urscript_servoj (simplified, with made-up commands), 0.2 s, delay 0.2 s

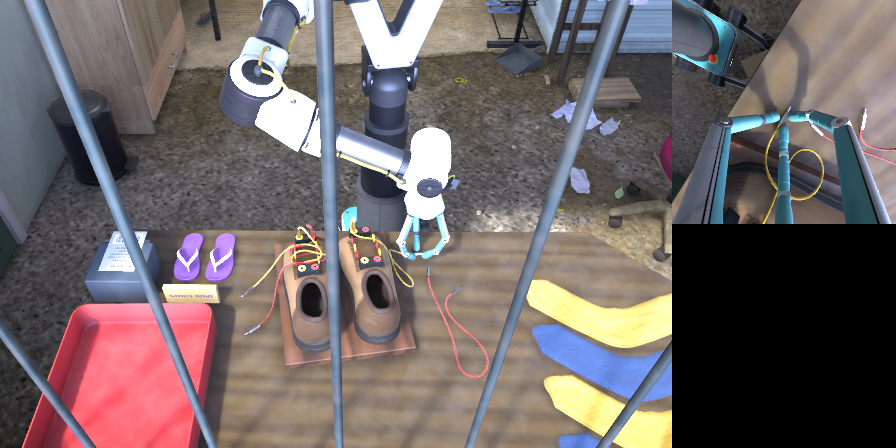R joints 86 25 -111 97 -98 68 -103, 441 -16 812, 0 0 -100, 100 -4 0, 16, tips 0 -14 199, 13 7 199, -13 7 199. Torso joints 398. Base. Camera 1298 -304 1835, -69 8 -72, 14 99 -2
servoj([1.5015, 0.4352, -1.9400, 1.6953, -1.7123, 1.1831, -1.7990])
rq_move(232)
set_thumb([0.000, -0.014, 0.199])
set_index([0.013, 0.007, 0.199])
set_middle([-0.013, 0.007, 0.199])
set_torso([0.398])
set_base([0.000, 0.000, 0.0000])

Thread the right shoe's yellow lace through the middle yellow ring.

servoj([1.4968, 0.4347, -1.9416, 1.6901, -1.7164, 1.1790, -1.8012])
rq_move(239)
set_thumb([0.000, -0.011, 0.199])
set_index([0.009, 0.005, 0.199])
set_middle([-0.010, 0.005, 0.199])
